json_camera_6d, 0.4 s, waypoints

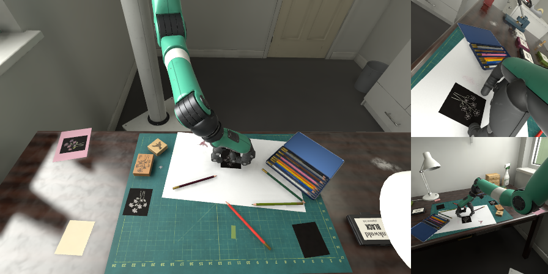R 88 82 682, -3 65 76, 100 9 -4, 39, tips 22 17 145, 22 99 147, 9 55 90. Camera 1341, 3 -65 -76
{"arm": {"position": [0.088, 0.082, 0.682], "rotation": [0.091, -0.755, 0.649, 0.995, 0.087, -0.037], "gripper": 0.039, "thumb": [0.022, 0.017, 0.145], "index": [0.022, 0.099, 0.147], "middle": [0.009, 0.055, 0.090]}}

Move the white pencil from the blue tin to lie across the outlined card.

{"arm": {"position": [0.089, 0.060, 0.656], "rotation": [0.091, -0.756, 0.648, 0.995, 0.088, -0.037], "gripper": 0.041, "thumb": [0.021, 0.016, 0.147], "index": [0.022, 0.100, 0.148], "middle": [0.009, 0.055, 0.093]}}
